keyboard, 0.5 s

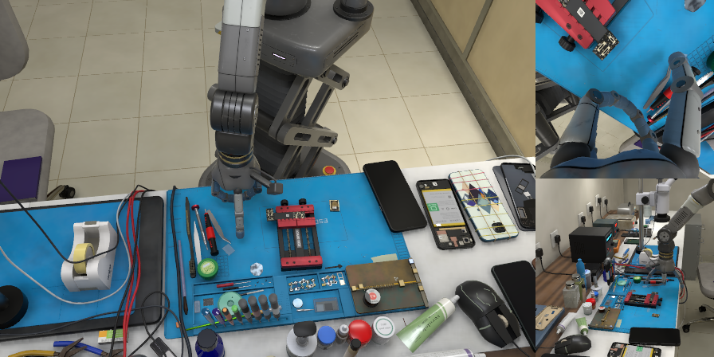R -51 721 493, -3 100 -4, -99 -3 -12, 0, tips 0 -3 112, 76 0 122, 0 4 113, -75 0 122. Camera 1507, 1 80 60, 100 -1 0

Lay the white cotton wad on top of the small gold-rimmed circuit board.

> d89 r12 w11 i1 e9 l1
